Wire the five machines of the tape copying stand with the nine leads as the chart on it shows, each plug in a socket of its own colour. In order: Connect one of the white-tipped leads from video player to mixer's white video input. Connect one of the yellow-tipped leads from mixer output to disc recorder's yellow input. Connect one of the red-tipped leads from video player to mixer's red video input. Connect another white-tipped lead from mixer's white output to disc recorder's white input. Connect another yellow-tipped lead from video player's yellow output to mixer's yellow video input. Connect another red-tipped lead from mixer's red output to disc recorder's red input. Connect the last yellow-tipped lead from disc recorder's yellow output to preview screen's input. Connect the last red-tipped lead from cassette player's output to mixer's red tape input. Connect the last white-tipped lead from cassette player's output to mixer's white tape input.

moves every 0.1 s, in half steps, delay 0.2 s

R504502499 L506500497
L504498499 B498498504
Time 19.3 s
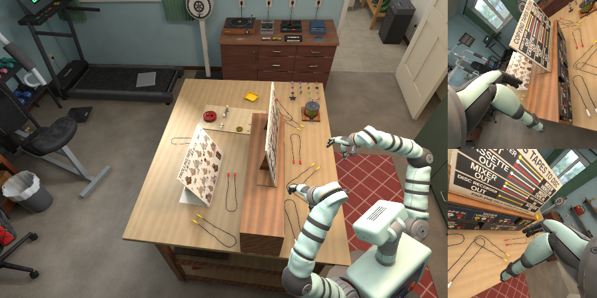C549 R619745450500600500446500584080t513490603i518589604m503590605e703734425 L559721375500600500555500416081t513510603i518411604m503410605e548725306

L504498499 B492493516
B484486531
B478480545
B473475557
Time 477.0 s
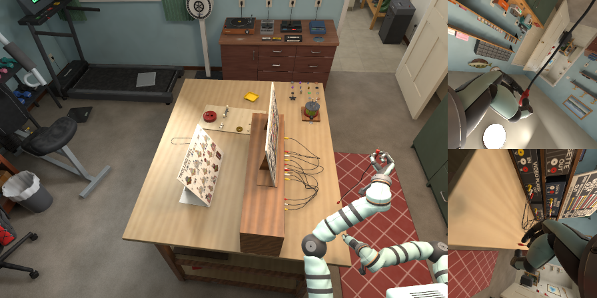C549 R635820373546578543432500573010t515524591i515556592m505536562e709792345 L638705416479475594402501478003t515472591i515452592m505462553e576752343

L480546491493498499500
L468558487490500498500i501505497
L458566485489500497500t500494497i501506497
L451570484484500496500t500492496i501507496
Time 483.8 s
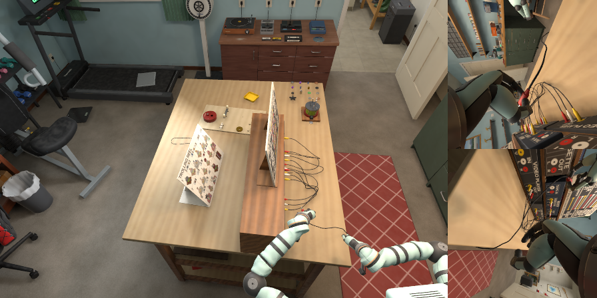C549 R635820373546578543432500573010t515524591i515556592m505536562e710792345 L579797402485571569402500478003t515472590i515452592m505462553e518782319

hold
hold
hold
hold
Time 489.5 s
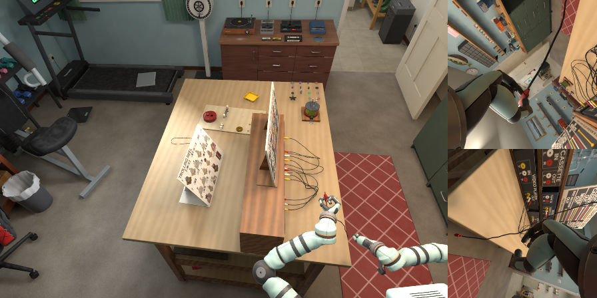C549 R645814373537576553419500558010t515524591i515556592m505536562e726790340 L598759401479515597402500479003t515472590i515452591m505462553e529779330

L547414496528500506500t501490496i502509495
L547416496528500506500t501490495i502510494
L544420496525502506500
L538426496520502503500
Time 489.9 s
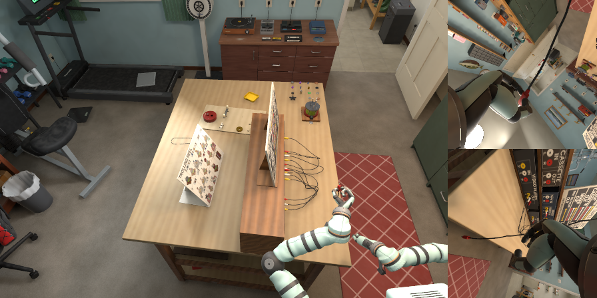C549 R645814373537576553419500558010t515524591i515556592m505536562e726790340 L608740401478492597402500478002t514471590i516452592m505462553e539774337

L531434497516500502500
L520442497510500502500
L511448497
L506452497t500493497i501507496
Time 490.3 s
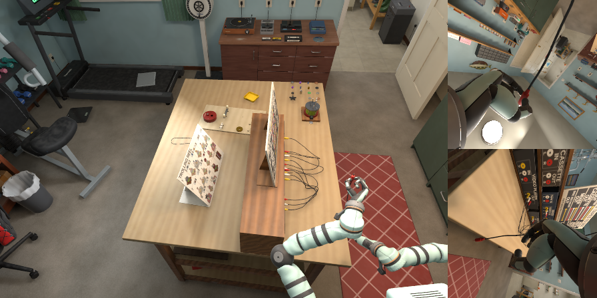C549 R645814373537576553419500558010t515524591i515556592m505536562e726790340 L616722401479476595402500478002t515472590i515452591m505462553e548767340

L504452499t500496498i501505497
L504452499
L504450499
L504452499
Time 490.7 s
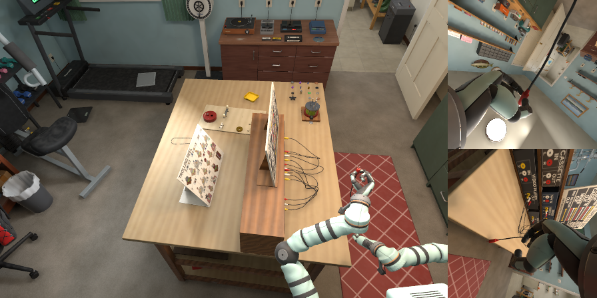C549 R645814373537576553419500558010t515524591i515556592m505536562e726790340 L617711400479475595402500479002t514472591i515452592m505462553e551759340

L504458499
L503468497
L503480497
L503492500
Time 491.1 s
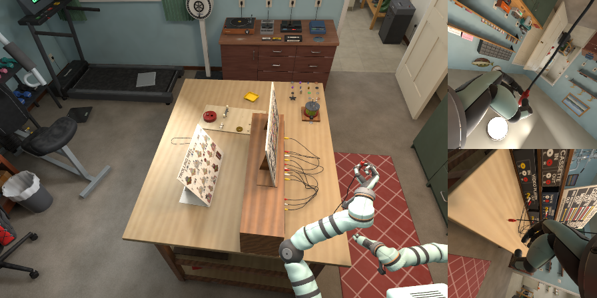C549 R645814373537576553419500558010t515524591i515556592m505536562e726790340 L617700400479475595402500479003t514472590i515452591m505462553e554752339

L504498499
L504500499
hold
hold
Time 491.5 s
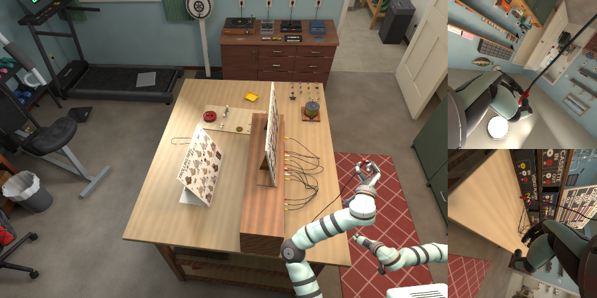C549 R645814373537576553419500558010t515524591i515556592m505536562e726790340 L617697400479475595402500479003t514472590i515452591m505462553e555750339

hold
L503502500
hold
L503500500
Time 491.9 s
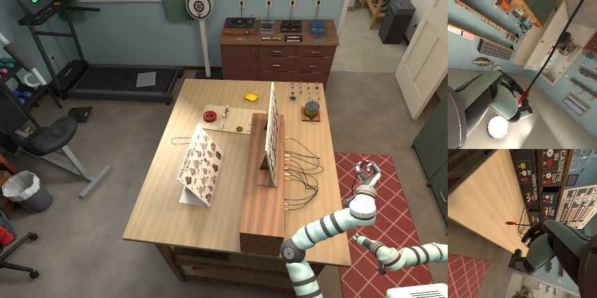C549 R645814373537576553419500558010t515524591i515556592m505536562e726790340 L617697400479475595402500479003t514472590i515452591m505462553e555750339

hold
hold
hold
hold
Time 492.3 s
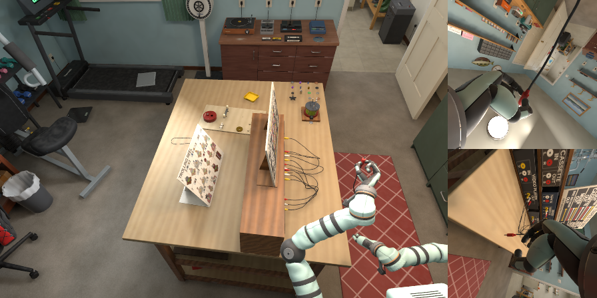C549 R645814373537576553419500558010t515524591i515556592m505536562e726790340 L617697400479475595402500479003t514472590i515452591m505462553e555750339

hold
hold
hold
B501498501
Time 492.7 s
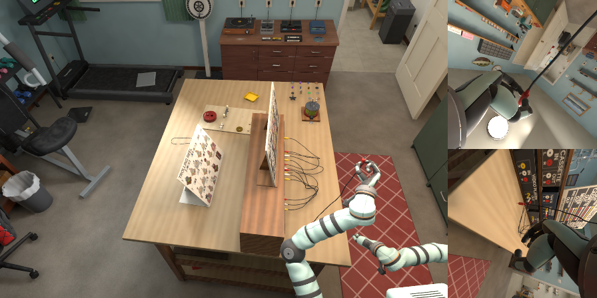C549 R645814373537576553419500558010t515524591i515556592m505536562e726790340 L616697400479475595402500479003t514472590i515452591m505462553e555750339

B503494504
B505489507
B507485509
B509480512
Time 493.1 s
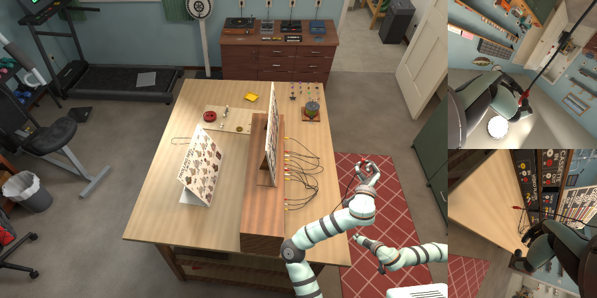C549 R645814373537576553418500558010t515524591i515556592m505536562e726790341 L616697401479475594402500478003t514472590i515452591m505462553e556750339

B511475515
B513471518
B515466521
B517462524
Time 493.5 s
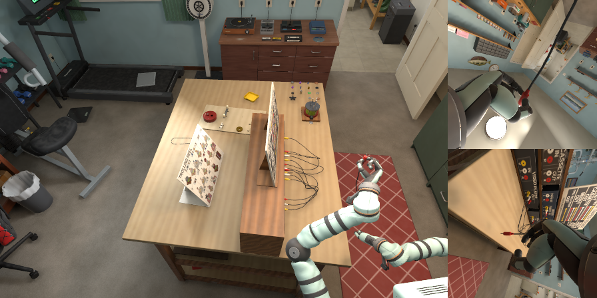C549 R649814377535576555416500555010t515524591i515556592m505536562e732790348 L620697404476475594403500475003t514472590i515452591m505462553e561750340

B519459526
B521455528
B523451530
B525448532
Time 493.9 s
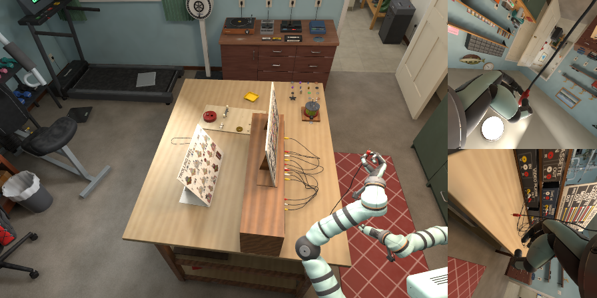C549 R656814386531576557412500548010t515524591i515556592m505536562e740790363 L625697410469475592405500468003t514472590i515452591m505462553e571750342

B526446534
B527443535
B528441537
B529437541
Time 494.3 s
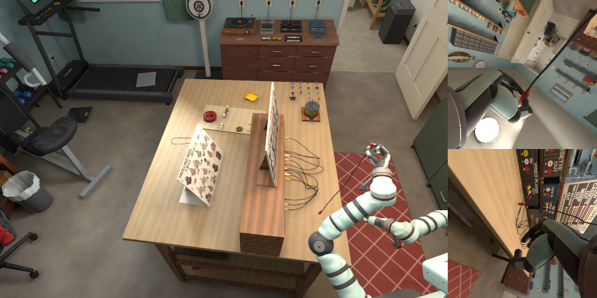C549 R665814399525576560408500539010t515524591i515556592m505536562e751790384 L631697420460475588409500459003t514472590i515452591m505462553e584751347

B529436540
B530436539
B531436540
B531436540
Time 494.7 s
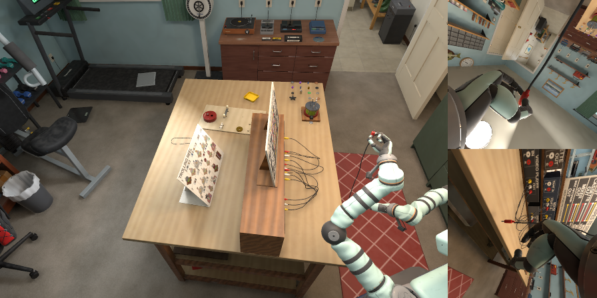C549 R674815417518576562404499528010t515524591i515556592m505536562e758789411 L638697434450475583415500448003t514472590i515452591m505462553e597750352

B531435540
B532435540
B530434540
B529435540
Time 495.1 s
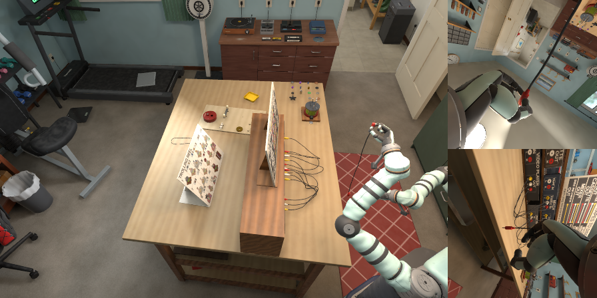C549 R680814434510576564401499516010t515524591i515556592m505536562e764789440 L643697447440475576422500438003t514472590i515452591m505462553e612751361

B530437539
B530439538
B530441538
B528443536
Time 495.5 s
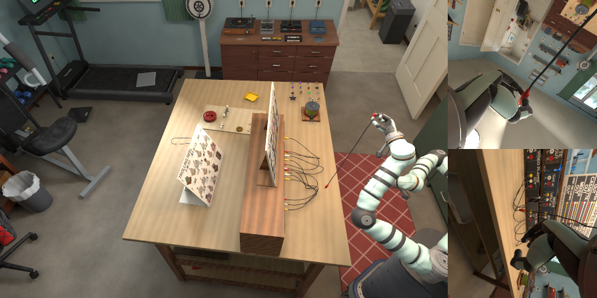C549 R686814453502576565400499504010t515524591i515556592m505536562e765790469 L647697461431475568430500428003t514472590i515452591m505462553e625753371

B526446534
B525449532
B523451530
B521454528
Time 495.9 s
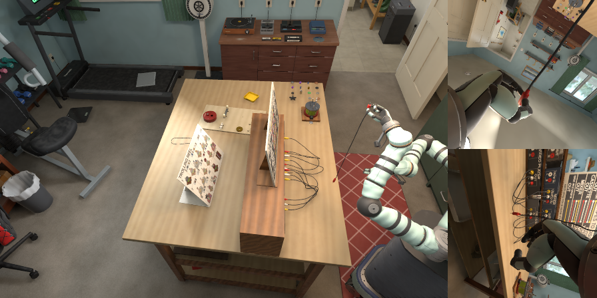C549 R687814471494576564400499492010t515524591i515556592m505536562e765790495 L648697474424475559439500421003t514472590i515452591m505462553e636752382

Lt502495498i501504498 B520458527
B518462524
B516466521
B513470518
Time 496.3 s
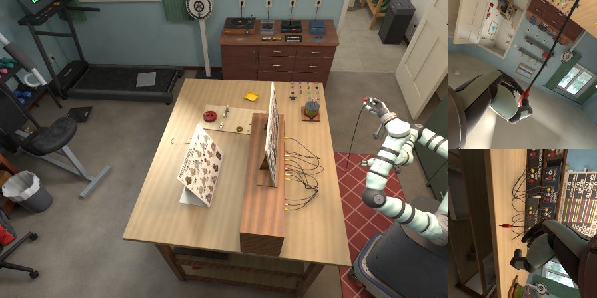C549 R687814485489576564401499483010t515524591i515556592m505536562e762790516 L647697485419475552446500416003t515472590i516452591m505462553e644752392

B511475516
B510479513
B508483510
B505488507
